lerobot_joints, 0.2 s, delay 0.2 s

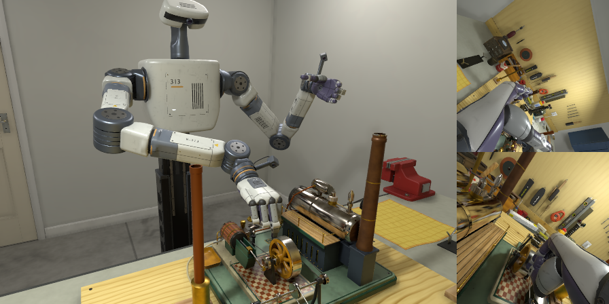R joints 73 14 -95 79 12 -66 90, 700 2 112, 39 -1 -92, 92 -2 39, 0, tips 21 44 81, 18 43 123, 6 44 74, -10 40 67, -22 39 60. L joints 0 41 37 131 82 -58 92, 470 319 437, 45 -89 11, -88 -42 24, 96, tips 15 12 123, 21 -106 124, 4 -106 125, -13 -107 122, -28 -104 102. Torso joints 823. Camera 1179 -344 462, -87 42 -26, 44 90 0
{"right_j1.pos": 72.7, "right_j2.pos": 13.9, "right_j3.pos": -95.2, "right_j4.pos": 78.9, "right_j5.pos": 12.4, "right_j6.pos": -65.9, "right_j7.pos": 90.3, "right_grip.pos": 0, "right_thumb_x.pos": 21.3, "right_thumb_y.pos": 43.6, "right_thumb_z.pos": 80.7, "right_index_x.pos": 18.1, "right_index_y.pos": 42.5, "right_index_z.pos": 122.5, "right_middle_x.pos": 6.0, "right_middle_y.pos": 43.5, "right_middle_z.pos": 74.5, "right_ring_x.pos": -10.3, "right_ring_y.pos": 40.0, "right_ring_z.pos": 66.5, "right_little_x.pos": -22.3, "right_little_y.pos": 38.7, "right_little_z.pos": 60.0, "left_j1.pos": 0.5, "left_j2.pos": 41.4, "left_j3.pos": 37.0, "left_j4.pos": 131.0, "left_j5.pos": 81.8, "left_j6.pos": -58.2, "left_j7.pos": 92.4, "left_grip.pos": 100, "left_thumb_x.pos": 15.0, "left_thumb_y.pos": 12.0, "left_thumb_z.pos": 123.1, "left_index_x.pos": 21.1, "left_index_y.pos": -105.6, "left_index_z.pos": 124.2, "left_middle_x.pos": 4.0, "left_middle_y.pos": -106.2, "left_middle_z.pos": 125.3, "left_ring_x.pos": -12.6, "left_ring_y.pos": -106.9, "left_ring_z.pos": 121.5, "left_little_x.pos": -28.2, "left_little_y.pos": -104.4, "left_little_z.pos": 102.2, "t1.pos": 823.0}

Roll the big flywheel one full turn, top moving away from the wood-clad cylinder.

{"right_j1.pos": 75.6, "right_j2.pos": 10.2, "right_j3.pos": -91.8, "right_j4.pos": 67.5, "right_j5.pos": 24.5, "right_j6.pos": -60.5, "right_j7.pos": 79.5, "right_grip.pos": 0, "right_thumb_x.pos": 21.3, "right_thumb_y.pos": 43.7, "right_thumb_z.pos": 80.7, "right_index_x.pos": 17.2, "right_index_y.pos": 48.0, "right_index_z.pos": 124.3, "right_middle_x.pos": 5.9, "right_middle_y.pos": 43.0, "right_middle_z.pos": 74.7, "right_ring_x.pos": -10.3, "right_ring_y.pos": 40.0, "right_ring_z.pos": 66.4, "right_little_x.pos": -21.8, "right_little_y.pos": 38.3, "right_little_z.pos": 60.7, "left_j1.pos": 0.7, "left_j2.pos": 41.5, "left_j3.pos": 36.6, "left_j4.pos": 130.7, "left_j5.pos": 81.7, "left_j6.pos": -58.1, "left_j7.pos": 92.3, "left_grip.pos": 100, "left_thumb_x.pos": 15.0, "left_thumb_y.pos": 12.0, "left_thumb_z.pos": 123.1, "left_index_x.pos": 21.1, "left_index_y.pos": -105.6, "left_index_z.pos": 124.2, "left_middle_x.pos": 4.0, "left_middle_y.pos": -106.2, "left_middle_z.pos": 125.3, "left_ring_x.pos": -12.6, "left_ring_y.pos": -106.9, "left_ring_z.pos": 121.5, "left_little_x.pos": -28.2, "left_little_y.pos": -104.4, "left_little_z.pos": 102.2, "t1.pos": 822.8}
